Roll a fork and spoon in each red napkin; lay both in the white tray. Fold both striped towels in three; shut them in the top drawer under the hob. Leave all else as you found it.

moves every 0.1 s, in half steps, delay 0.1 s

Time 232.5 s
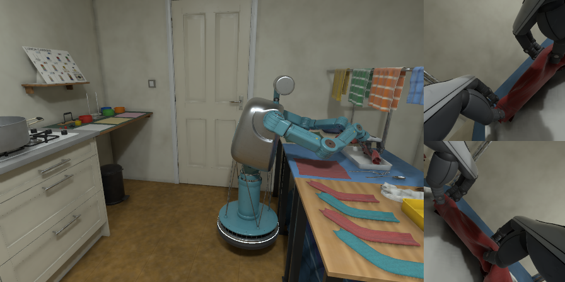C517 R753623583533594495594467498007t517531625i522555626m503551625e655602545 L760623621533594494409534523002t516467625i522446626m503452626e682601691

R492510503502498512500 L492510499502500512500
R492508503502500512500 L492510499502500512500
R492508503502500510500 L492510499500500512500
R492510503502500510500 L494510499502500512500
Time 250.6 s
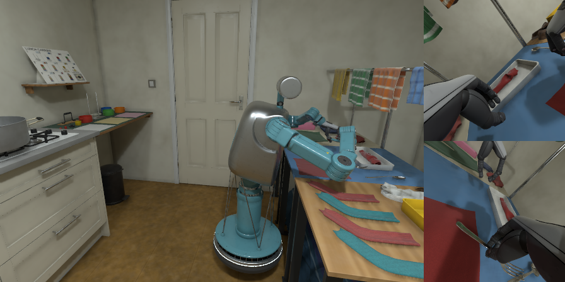C517 R691625554503600502578497562002t515539625i521556626m504556625e638600477 L701610612523597494406524524020t515471624i521436626m504435625e657597689

R472500515500526500500
R474502515502526500500
R474502513502526498500
R476502511500528498500
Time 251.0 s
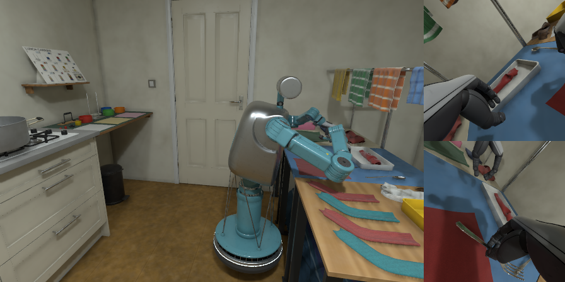C517 R686625557504600502589495546002t515539625i521556626m504556625e638603479 L701610612523597494406524524020t515471624i521436626m504435625e657597689

R476502513500528498500
R476504513500526498500
R478504512500526498500
R478506512500526498500e511506526
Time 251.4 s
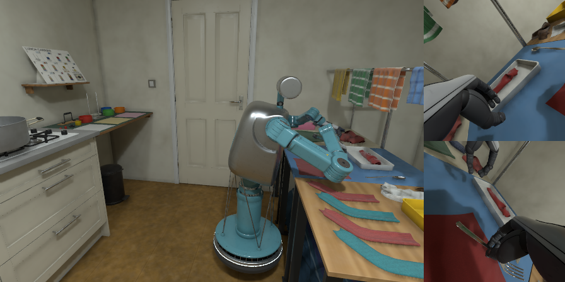C517 R680626559506600501596493527002t515539625i521556626m504556625e640606484 L701610612523597494406524524020t515471624i521436626m504435625e657597689

R478506512500526498500e511508528
R478506512500526498500e512512532
R480508512500526498500e512512534
R482508511500526498500e516502532
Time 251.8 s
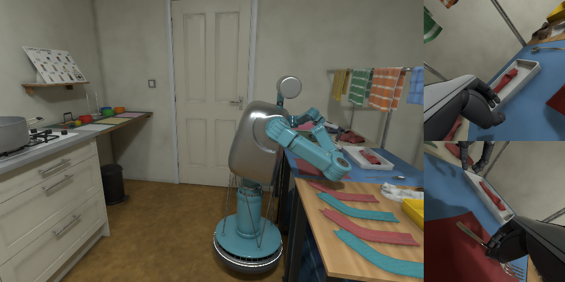C517 R676627561508600500599492508002t515539625i521556626m504556625e642608490 L701610612523597494406524524020t515471624i521436626m504435625e657597689

R482508511500526498500e520488529
R484508511500524498500e528464521
R485508509500522498500e535440514
R489506506500516500500e532438510
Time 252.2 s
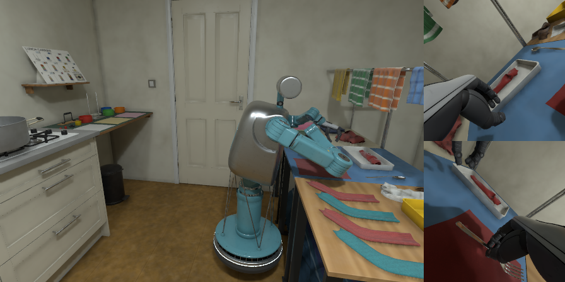C517 R672629564510599499599490490002t515539625i521556626m504556625e646605496 L701610612523597494406524524020t515471624i521436626m504435625e657596689

R492504503500512500500e522452508
Re511474506
hold
hold
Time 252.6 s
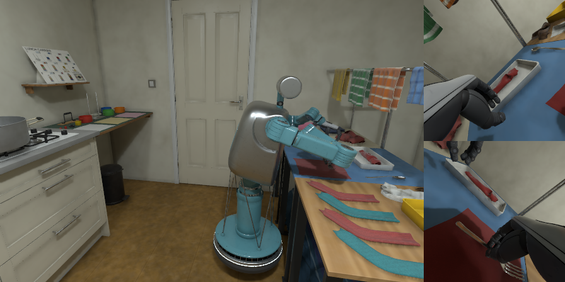C517 R671630564510599498598489482002t515539625i521556626m504556625e651595498 L701610612523597494406524524020t515471624i521436626m504435625e657596689

Rt503517493
hold
R500502500
R498506500e502494500
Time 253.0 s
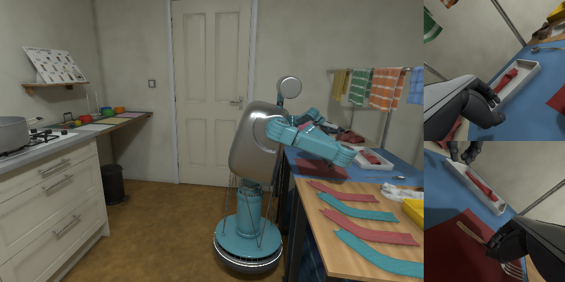C517 R671630564510599498598490483002t515539624i521556626m504556625e651595498 L701610612523597494406524524020t515471624i521436626m504435625e657597689

R496508501500502498500e504488499
R496508499499502496500e504486499
R496510499e504486499
R498510498500500498500e504488497
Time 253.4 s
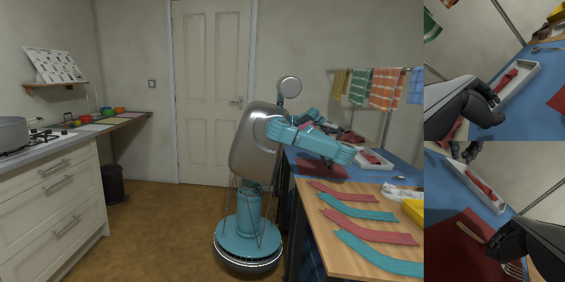C517 R670631564512599497598488482002t515539624i521556626m504556625e652593498 L701610612523597494406524524020t515471624i521436626m504435625e657596689

R498508500e504488499
R496508501500500498500e504488501
R496508501e502490502
hold
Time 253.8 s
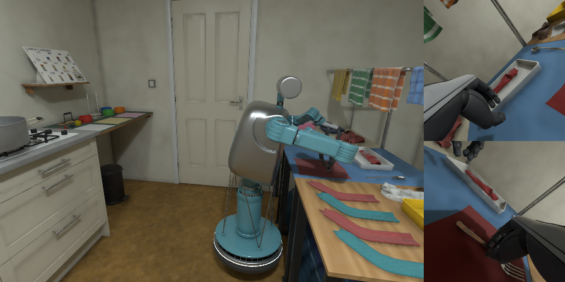C517 R670634564513599497597487482002t515539624i521556626m504556625e653590498 L701610612523597494406524524020t515471624i521436626m504435625e657597689

hold
hold
Rt501509498i499494498m500497499
Rt500499500i500499500m500499500
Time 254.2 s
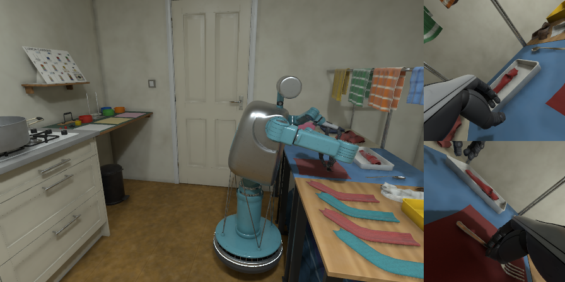C517 R670634564513599497597487482002t515539624i521556626m504556625e653590498 L701610612523597494406524524020t515471624i521436626m504435625e657596689

Ri500501500m500501500
Rt500499500i500502500m500502500
Rt500499500i500502500m500503500
Rt500498500i500503500m500503500
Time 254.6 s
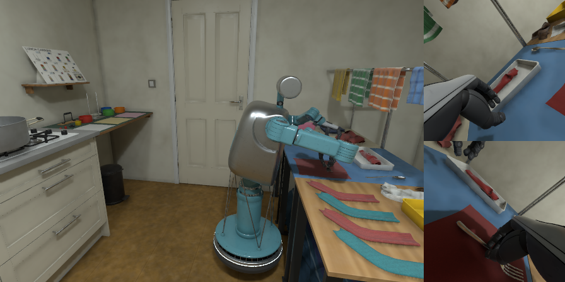C517 R670634564513599497597487482006t515536625i521558626m504558626e653590498 L701610612523597494406524524020t515471624i521436626m504435625e657596689

Rt500493500i500507500m500507500
Rm500505500
hold
Ri500501500
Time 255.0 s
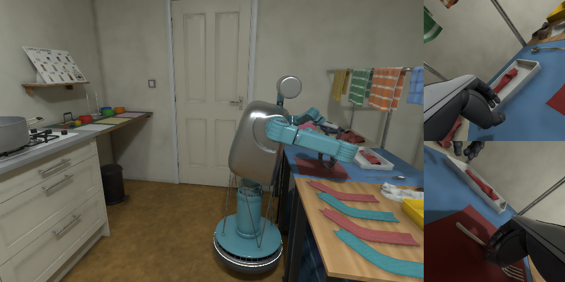C517 R670634564513599497597487482018t515531625i521564626m504564626e653590498 L701610612523597494406524524020t515471624i521436626m504435625e657596689

hold
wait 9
R502484498e506476499
R504464497500498498500e510450498
R508450497500494498500e509426492
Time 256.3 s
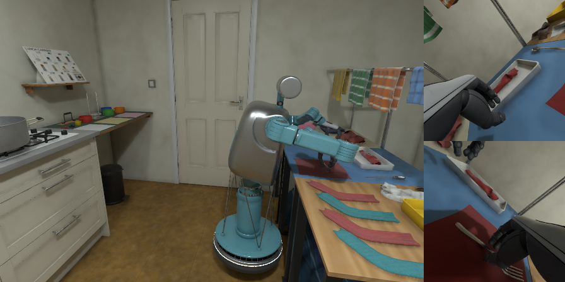C517 R670633564513599497597487482020t515530625i521564626m504564626e653588498 L701610612523597494406524524020t515471624i521436626m504435625e657596689

R513446492498490498500e503416483
R524456485496480499500e491430463
R533470480494470499500e479456443
R544480472493464497500e469472430
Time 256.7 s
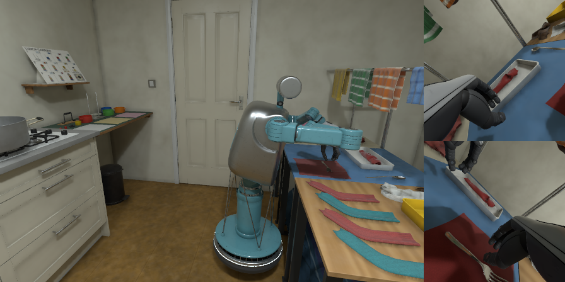C517 R673622562515599497598485490020t515530625i521564626m504564626e653573494 L701610612523597494406524524020t515471624i521436626m504435625e657597689

R549484469493464497500
R533490480496478499500
R513496494
hold
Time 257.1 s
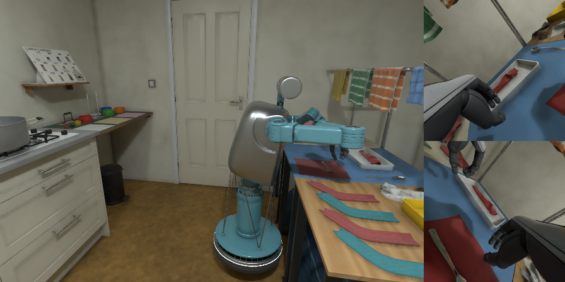C517 R681619557517599496598484513020t515530625i521564626m504564626e647568482 L701610612523597494406524524020t515471624i521436626m504435625e657597689

R500500500
hold
R513498492500492498500t500496500i500504500m500504500
R538496477495476497500t500490500i500509500m500510500
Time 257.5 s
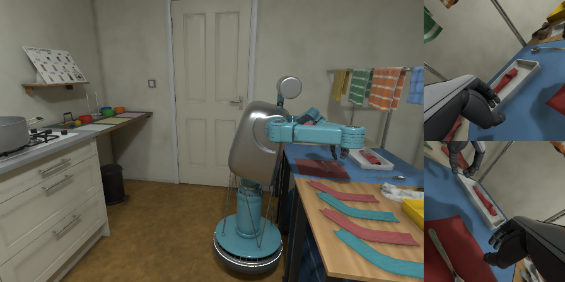C517 R682619557517598496598484514020t515529625i521564626m504564626e647568482 L701610612523597494406524524020t515471624i521436626m504435625e657597689

R557494465493466497500t500485500i500514500m500515500
R562494462493464497500t500486500i500514500m500514500
R559496465493464497500e469488465
R555498468491464496500
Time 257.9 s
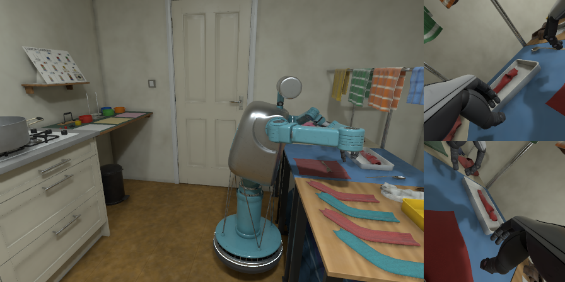C517 R693618550520598496591483537049t515515625i521579626m504579626e641568473 L701610612523597494406524524020t515471624i521436626m504435625e657597689

R551500470489464494500
R550502473489464494500
R548502473487464494500
R548502473486464492500
